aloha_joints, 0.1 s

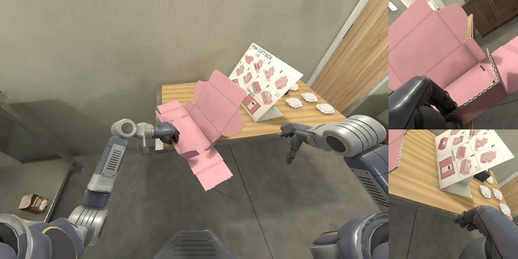R joints 86 66 -74 125 51 -88 41, 411 -338 926, 1 0 -100, 97 -25 1, 96, tips 15 -12 123, 21 104 125, 4 106 125, -12 107 121, -28 104 102. L joints 41 31 -49 90 64 -73 -48, 515 93 816, 14 -25 -96, -46 84 -29, 0, tips 15 -39 124, 20 -52 124, 4 -53 125, -13 -52 121, -28 -51 110. Torso joints 507. Base. Head 0 49. Camera 111 -1 1365, 66 0 -75, 0 -100 0
[0.716, 0.539, -0.856, 1.577, 1.112, -1.268, -0.836, 0.00, 0.015, -0.039, 0.124, 0.020, -0.052, 0.124, 0.004, -0.053, 0.125, -0.013, -0.052, 0.121, -0.028, -0.051, 0.110, 1.508, 1.145, -1.300, 2.180, 0.888, -1.542, 0.715, 1.00, 0.015, -0.012, 0.123, 0.021, 0.104, 0.125, 0.004, 0.106, 0.125, -0.012, 0.107, 0.121, -0.028, 0.104, 0.102, 0.507, 0.000, 0.000, 0.000, -0.001, 0.852]

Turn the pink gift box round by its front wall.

[0.712, 0.437, -0.883, 1.705, 0.907, -1.197, -0.638, 0.00, 0.017, -0.054, 0.118, 0.020, -0.046, 0.122, 0.004, -0.048, 0.122, -0.012, -0.050, 0.121, -0.027, -0.050, 0.109, 1.508, 1.145, -1.300, 2.179, 0.887, -1.542, 0.715, 1.00, 0.015, -0.012, 0.123, 0.021, 0.106, 0.125, 0.004, 0.107, 0.126, -0.012, 0.107, 0.121, -0.028, 0.104, 0.102, 0.507, 0.000, 0.000, 0.000, 0.000, 0.852]
